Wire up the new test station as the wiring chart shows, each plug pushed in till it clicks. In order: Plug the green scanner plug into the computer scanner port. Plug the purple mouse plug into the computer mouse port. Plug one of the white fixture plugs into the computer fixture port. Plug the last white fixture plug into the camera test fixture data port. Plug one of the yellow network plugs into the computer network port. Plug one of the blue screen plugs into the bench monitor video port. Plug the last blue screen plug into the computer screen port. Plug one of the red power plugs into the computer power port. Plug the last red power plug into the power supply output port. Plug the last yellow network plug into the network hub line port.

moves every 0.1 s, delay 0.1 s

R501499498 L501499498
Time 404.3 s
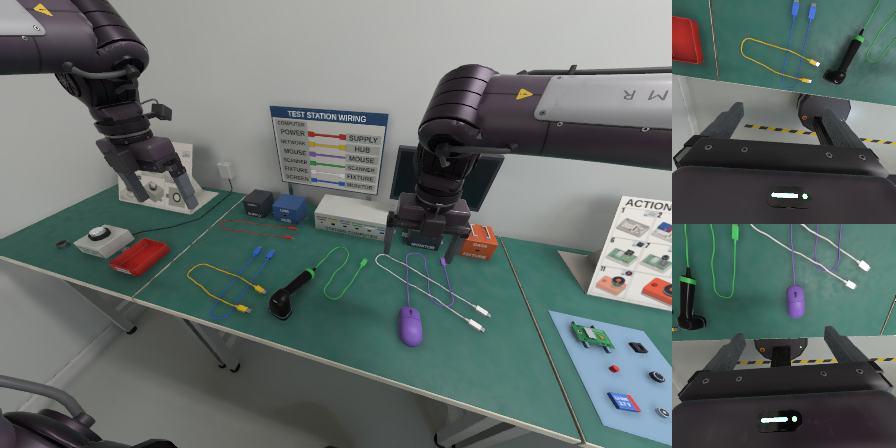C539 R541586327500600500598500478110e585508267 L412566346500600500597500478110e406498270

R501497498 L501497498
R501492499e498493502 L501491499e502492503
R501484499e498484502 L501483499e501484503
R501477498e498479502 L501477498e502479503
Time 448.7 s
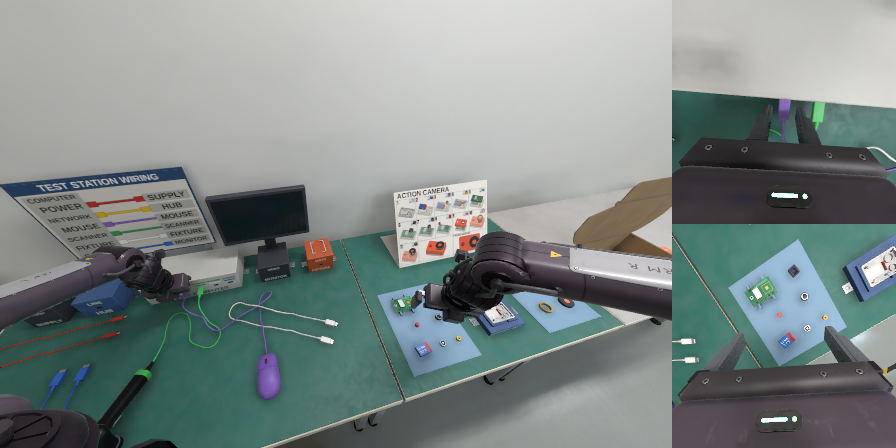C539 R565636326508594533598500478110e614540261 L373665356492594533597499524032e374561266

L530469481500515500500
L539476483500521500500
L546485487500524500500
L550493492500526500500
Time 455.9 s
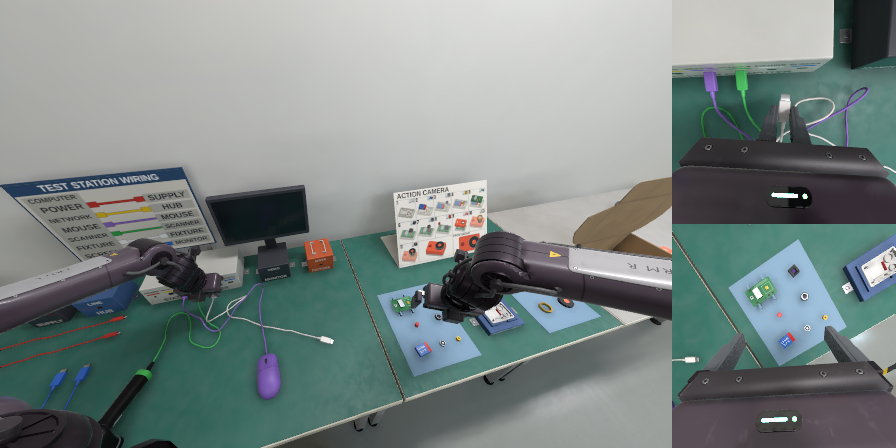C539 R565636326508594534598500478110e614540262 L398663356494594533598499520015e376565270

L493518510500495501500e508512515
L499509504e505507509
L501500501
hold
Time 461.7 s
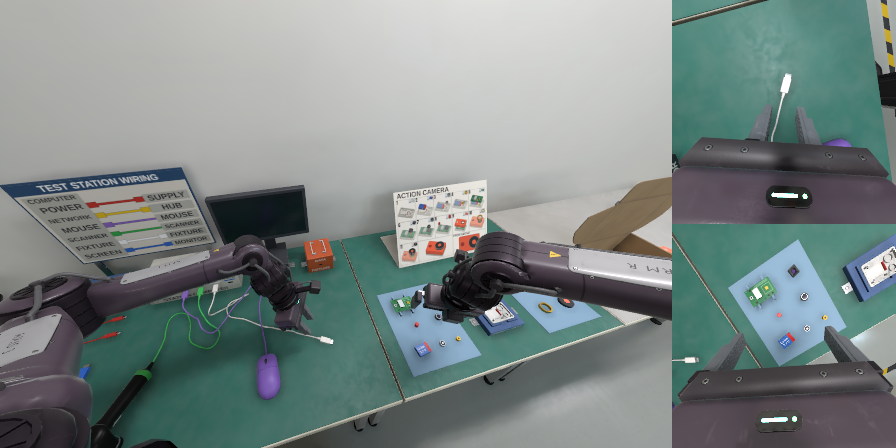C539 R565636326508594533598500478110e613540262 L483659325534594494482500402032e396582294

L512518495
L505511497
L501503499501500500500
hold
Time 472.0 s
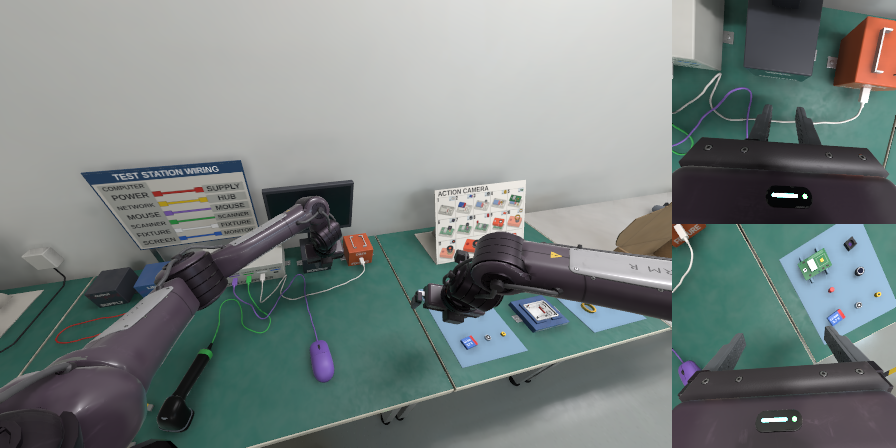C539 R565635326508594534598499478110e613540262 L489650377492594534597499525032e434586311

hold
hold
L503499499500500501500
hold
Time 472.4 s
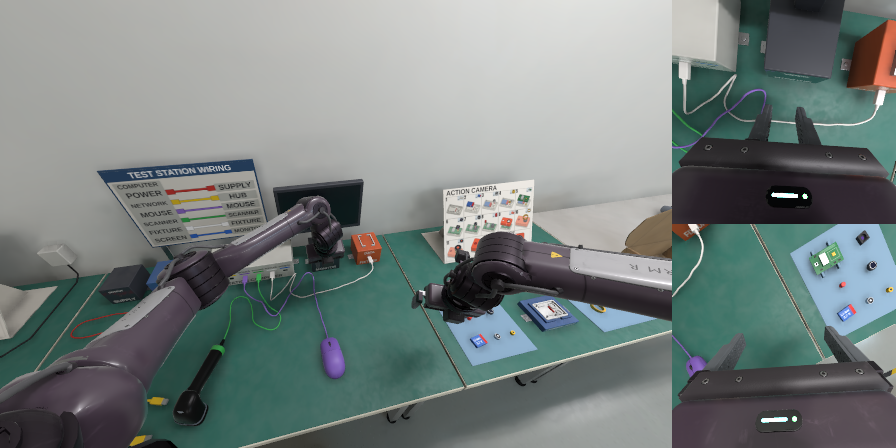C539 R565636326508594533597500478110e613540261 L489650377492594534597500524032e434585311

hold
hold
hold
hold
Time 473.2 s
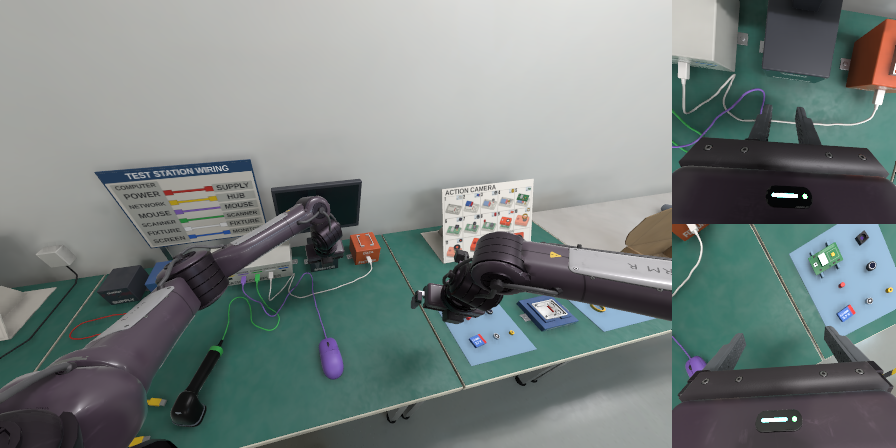C539 R564636326508594533598500478110e613540261 L488650377492594534597500524032e431586310

L468500475500515500500e451491489
L462501469500517500500e443487483
L460502467499519500500e443490476
L460502466499520500500e445491469
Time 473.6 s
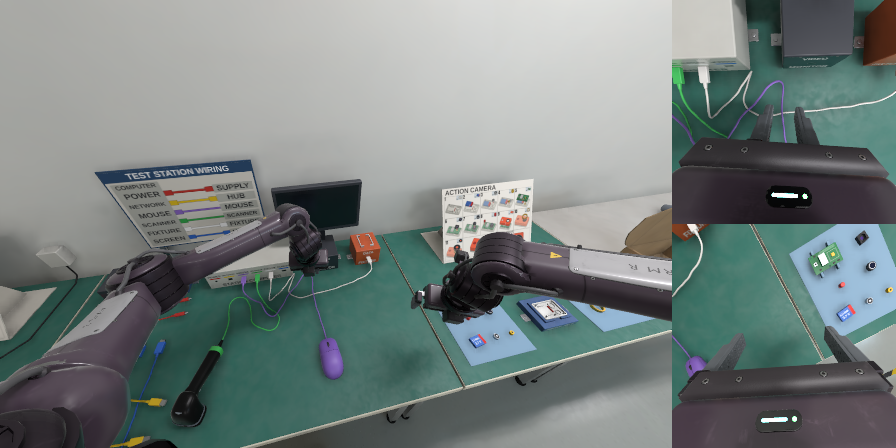C539 R565636326508594534598500478110e613540262 L474651366499593535600500501029e407582302

L461501467500519499500
L461501467500519499500
L460501467499520500500
L460500467499520500500
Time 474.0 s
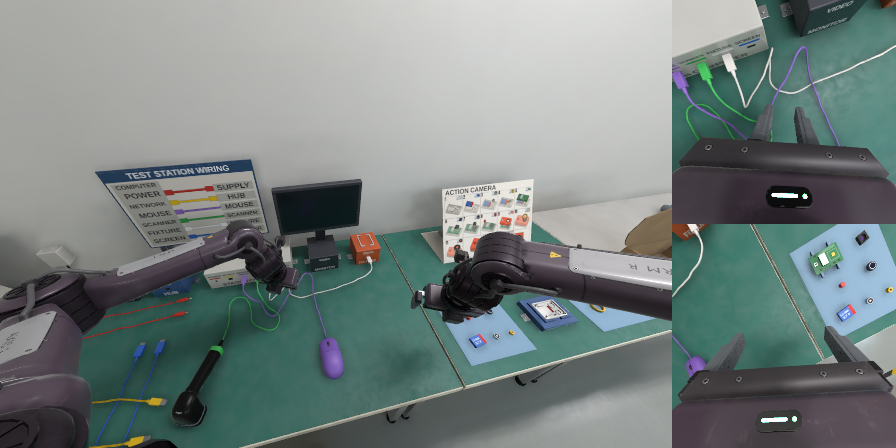C539 R565636326508594534598500478110e613540262 L457652351510594534596500472029e386575285

L461501468500519500500
L461501468500519500500
L461501467500520500500
L460501466500520500500
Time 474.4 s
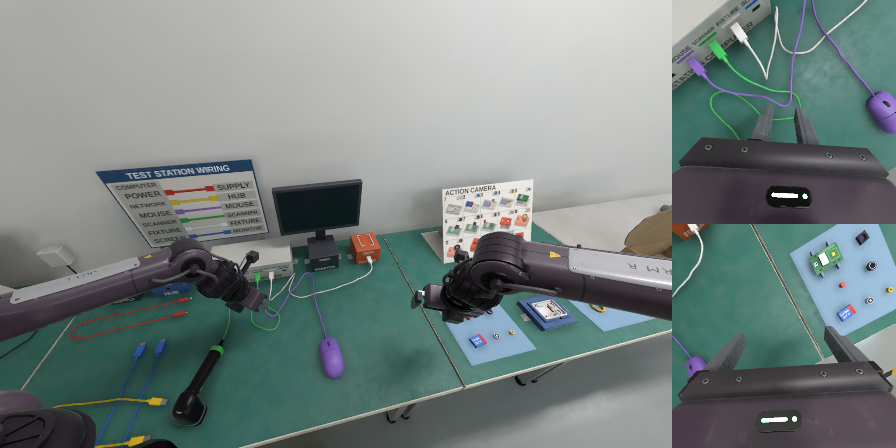C539 R565636326508594533598500478110e613540262 L439652338519594529583500445029e374560266

L460501466500520500500
L461500467500520500500
L461501467500520500500
L460501466500520500500
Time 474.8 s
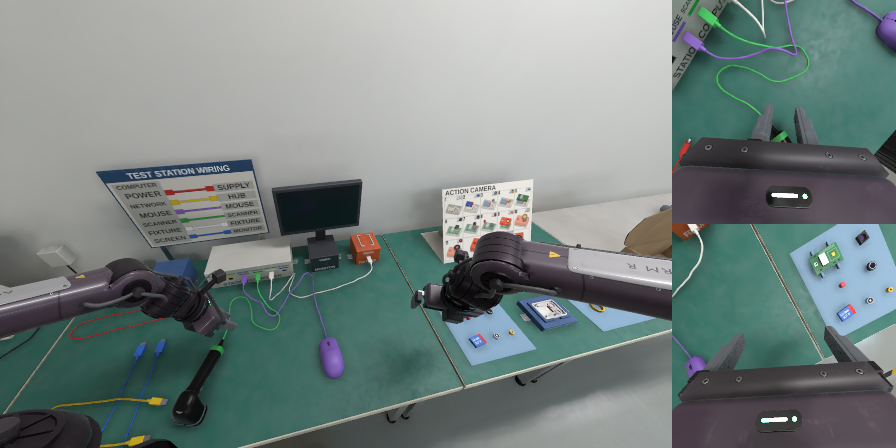C539 R565636326508594534598500478110e613540262 L422653324527594522563500422029e371545252

L460501466500519500500
L460501466500520500500
L460501466500520500500
L460501466500520500500
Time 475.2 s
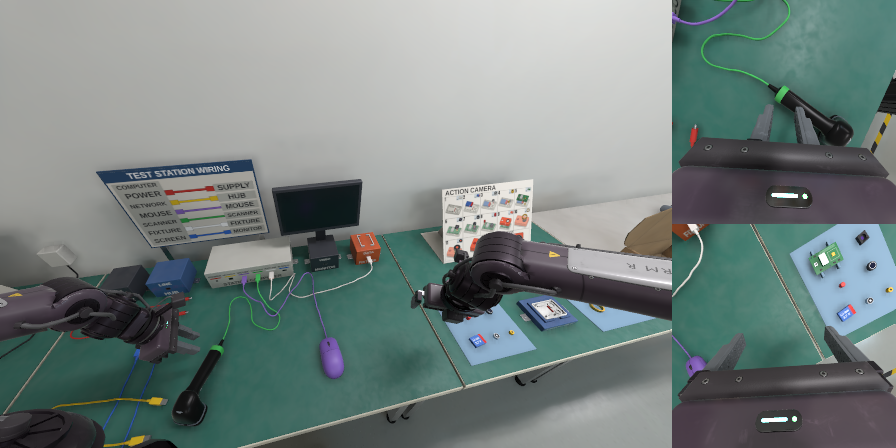C539 R565636326508594533598500478110e613540262 L404654309532594513537500407029e373534245

L460501466500520501500
L460502466500520501500
L464510466500520500500
L472519470500519500500
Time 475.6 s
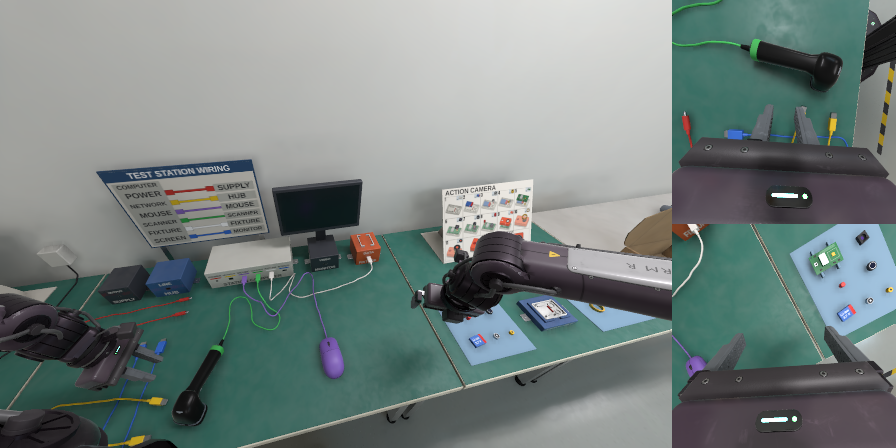C539 R565636326508594534598500478110e614540262 L386655295534594503507500400029e375529246

L487523481500512500500
L500521491500505501500
L504512497
hold
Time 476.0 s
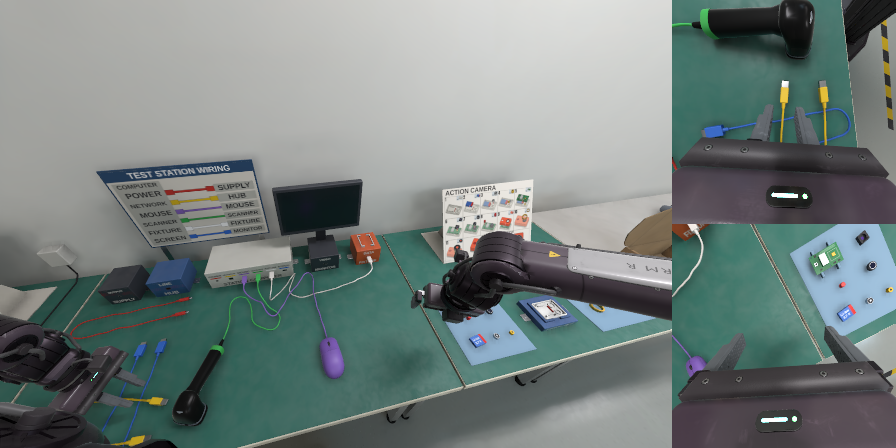C539 R565636326508594533598500478110e614540262 L381665288535594497492500400029e374534250

hold
L501499499500500500500
L501501499
L506514499500499500500
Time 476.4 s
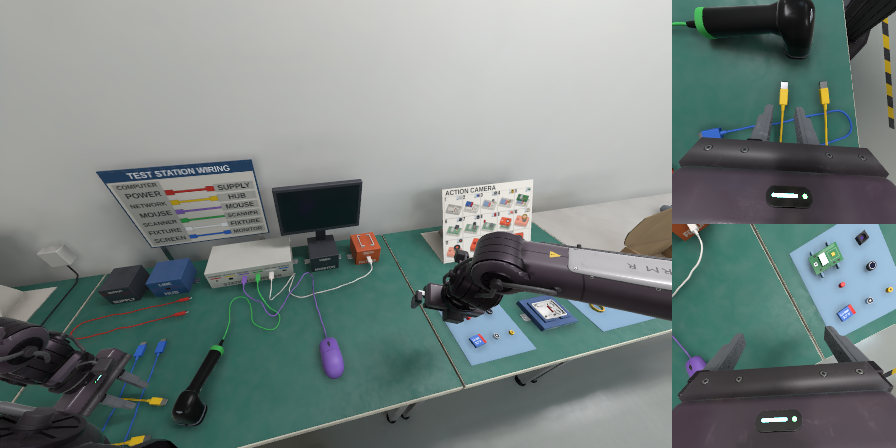C539 R565636326508594534598500478110e614540262 L381665288534594497492500400029e373534250

L511526499500498500500
L512527499
L509520498
L505510498500500500500
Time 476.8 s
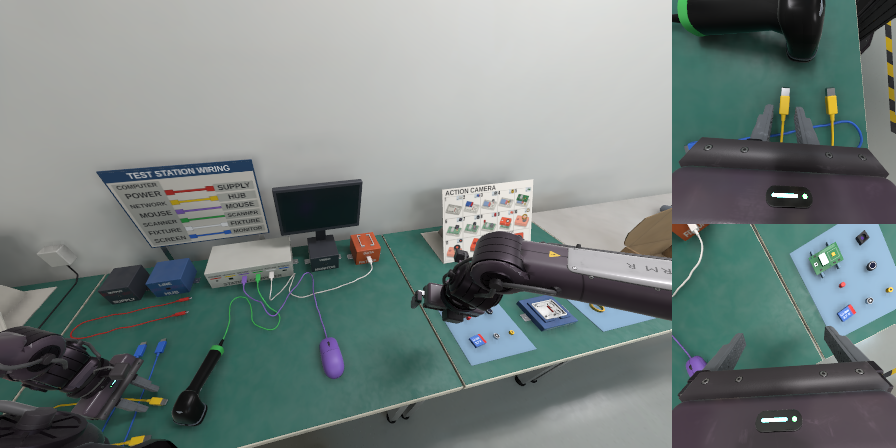C539 R565636326508594533598500478110e614540262 L385675288535594498493500400029e372542254

hold
hold
L501499499500500500471
hold
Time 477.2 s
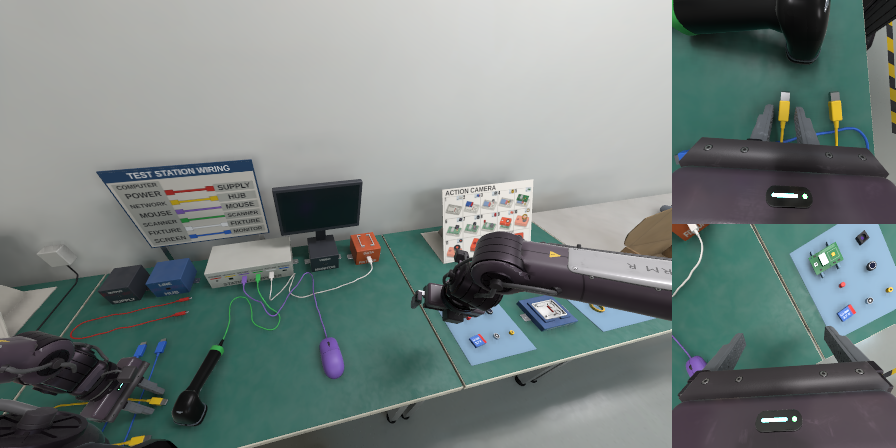C539 R565636326508594534598500478110e614540262 L386676288535594497493500400029e372543254

hold
L500499499
hold
hold
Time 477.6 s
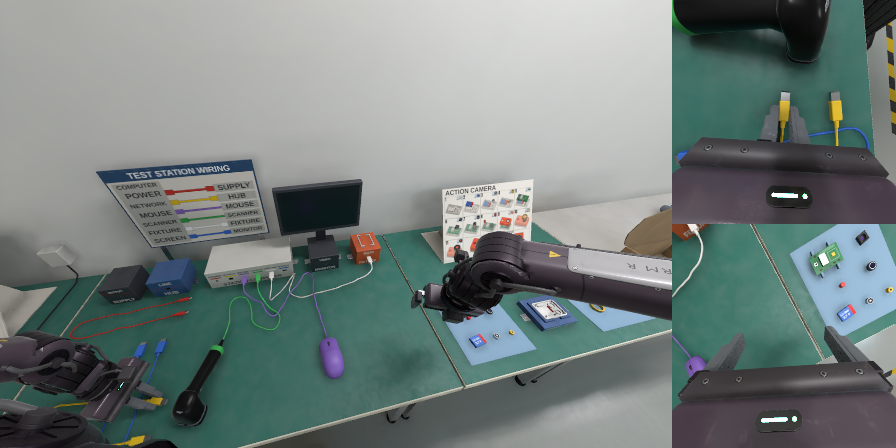C539 R565636326508594533598500478110e614540262 L386677288535594497493500400013e372543254

hold
hold
L501487501
L502475504500499500500
L503465507500493500500e503479483
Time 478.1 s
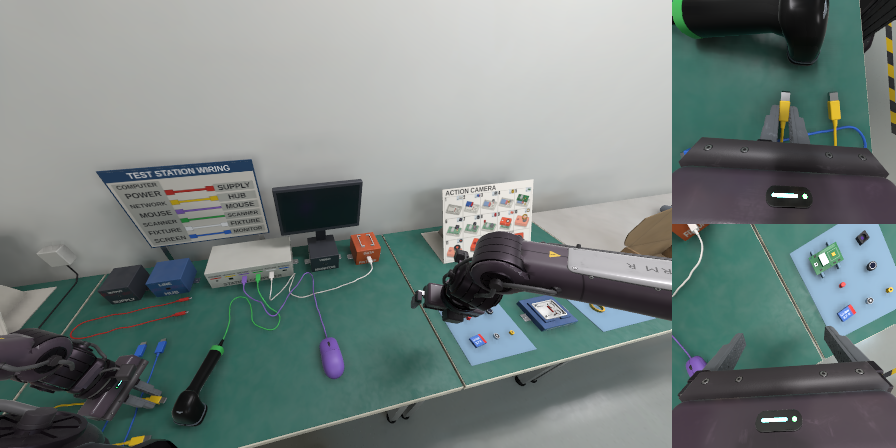C539 R565636326508594533598500478110e614540262 L386671289535594498494500400013e373539252

L504460510500486500500
L506463516500481500500
L508470523500477500500
L510481531500475499500
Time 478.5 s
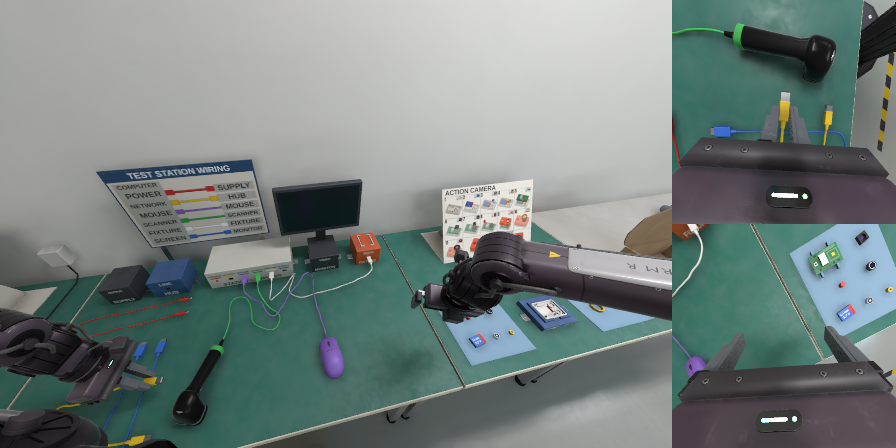C539 R565636326508594534598500478110e613540263 L388656296533594507521500402013e374530244

L511490535500475499500
L512497537500476500500
L512501537500476500500
L512502538501475500500
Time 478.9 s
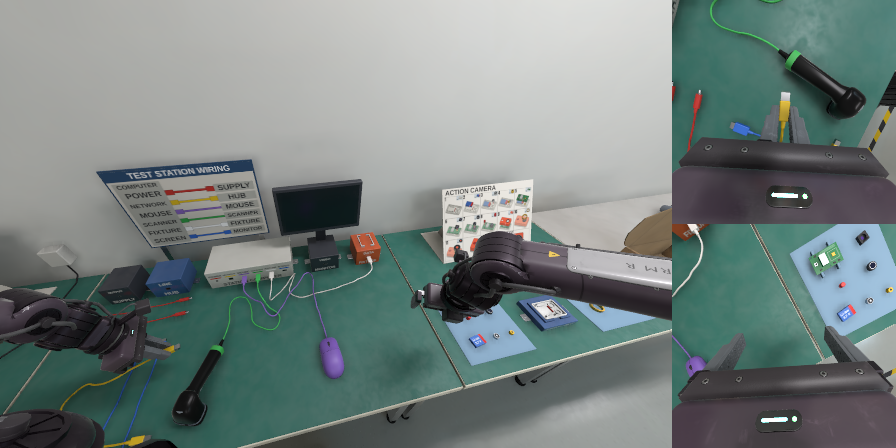C539 R565636326508594533598500478110e614540262 L393654312530594519556499417013e373535244

L512501537501475500500
L512501537501475500500
L512502537500475500500
L513502537500475500500
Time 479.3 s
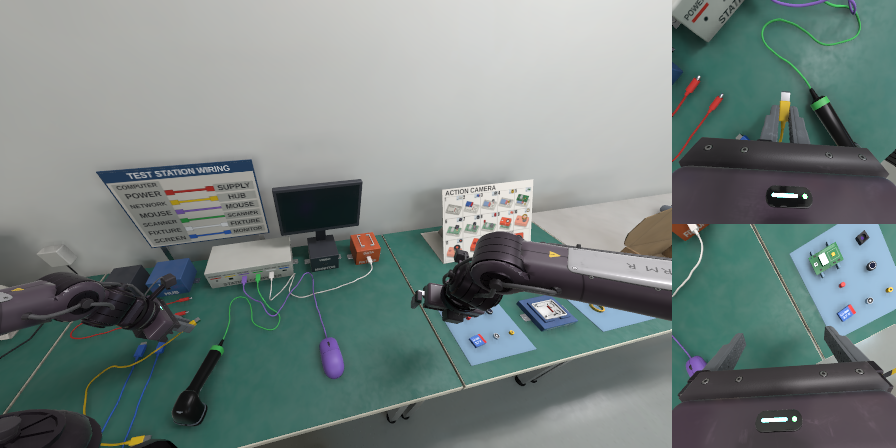C539 R565636326508594534598500478110e614540262 L398655330521593529583499444013e371544251

L513502537500475501500
L512501537500475501500
L512502537501475500500
L512505537501475500500
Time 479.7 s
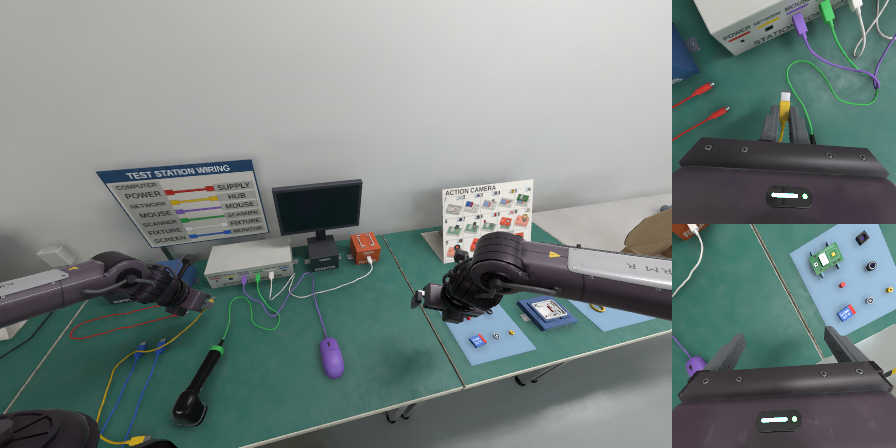C539 R565636326508594533598500478110e614540262 L403657346508593535598499479013e372555261

L510508536500476500500
L507514533500476501500
L505519529500477501500
L502520521501485500500
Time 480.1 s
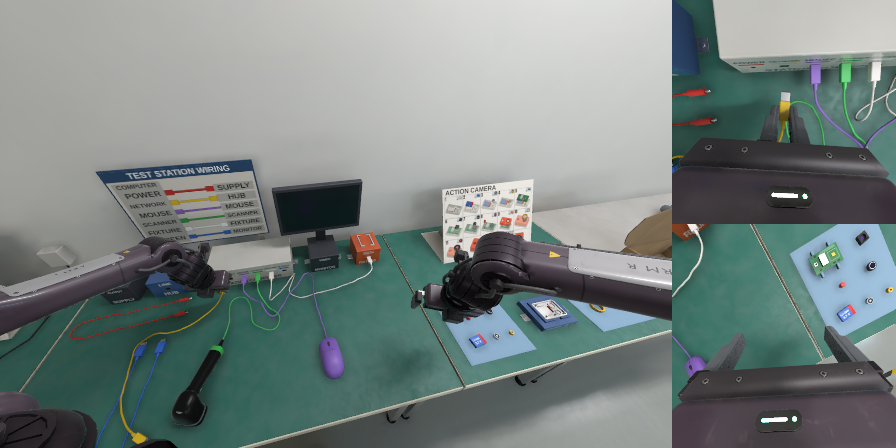C539 R565636326508594533598500478110e613540262 L407663361495594535599499515013e378569275

L500517512
L499509503
hold
hold
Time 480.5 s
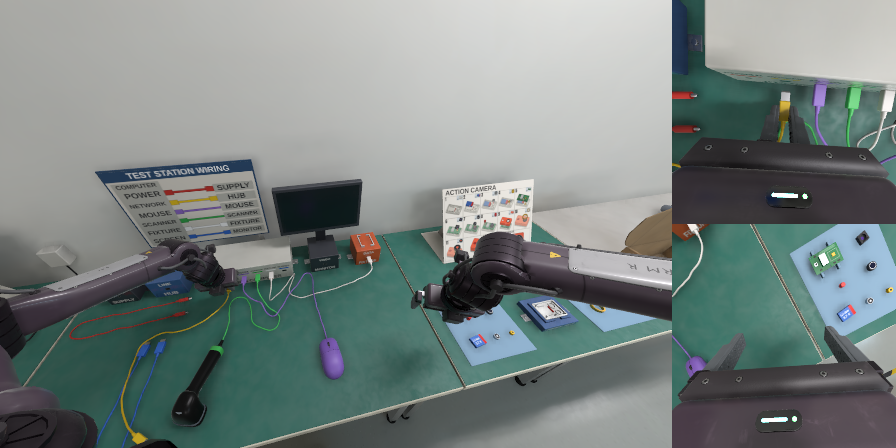C539 R565636326508594534598500478110e614540262 L406668365494593535598499520013e381572278

hold
L500499503500500501500
L499499507
L498499507
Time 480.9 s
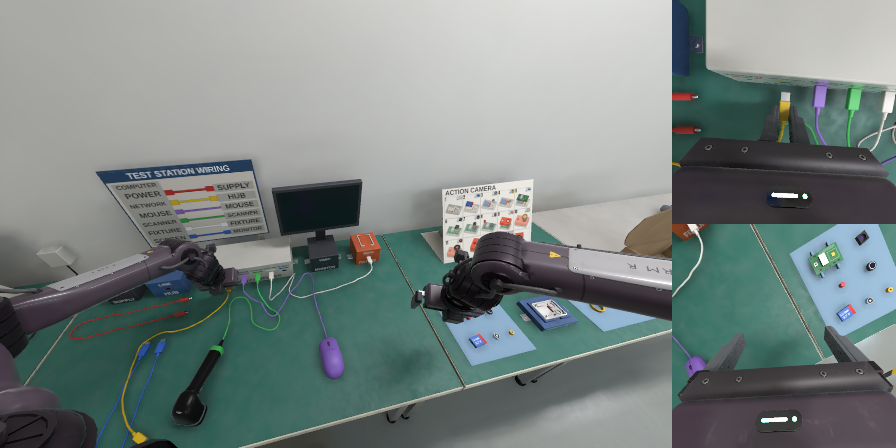C539 R565636326508594533598500478110e613540262 L406668366493593535598500520013e381573279

L499499506
L499499507
L499498509e507502511
L498498513
